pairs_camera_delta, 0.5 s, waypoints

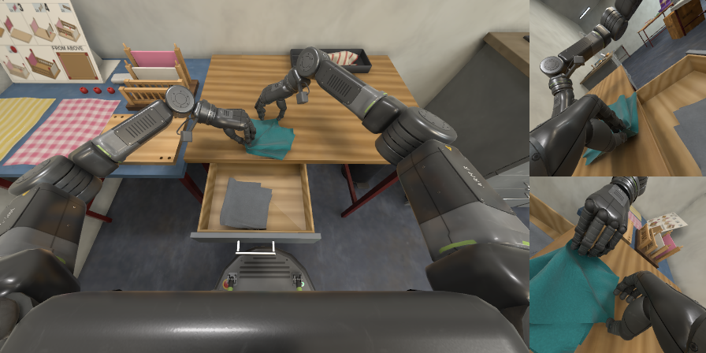R 21 -219 649, -2 42 90, -99 -15 4, 44, tips 14 17 124, 22 77 126, 3 76 126, -12 76 122, -28 78 109. L -55 -116 585, 35 44 83, -94 20 29, 0, tips 14 -34 125, 22 -48 125, 4 -50 126, -13 -47 121, -28 -48 109. Base. Head 0 54. Camera 1288, 0 -49 -87

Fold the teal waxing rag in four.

R: position x=-8 y=-1 z=+0 rotation rx=-1.2 ry=+0.2 rz=-0.9 grip=-2 thumb thumb_x=+1 thumb_y=+1 thumb_z=+1 index index_x=-1 index_y=-1 index_z=+0 middle middle_x=+0 middle_y=+0 middle_z=-1 ring ring_x=+0 ring_y=+0 ring_z=+0 little little_x=+0 little_y=-1 little_z=+0 | L: position x=+0 y=+0 z=+0 grip=-1 thumb thumb_x=+2 thumb_y=-20 thumb_z=-7 index index_x=-2 index_y=+7 index_z=-3 middle middle_x=+0 middle_y=+4 middle_z=-2 ring ring_x=+0 ring_y=+0 ring_z=+0 little little_x=+0 little_y=-1 little_z=+0 | base forward=+0 left=+0 turn_left=+0.0
